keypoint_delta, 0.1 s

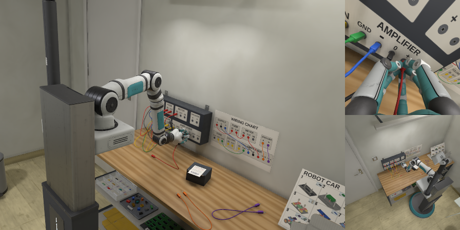R 160 765 1729, 70 17 69, 63 30 -72, 6, tips 0 -11 145, 12 -4 146, 6 9 146, -7 8 146, -10 -3 146. Base. Camera 1688, 3 34 94, 100 -9 0

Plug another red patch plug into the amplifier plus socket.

R509499508489496511509506488t500520486i469510474m482473474r521475475l530509475 B500500500
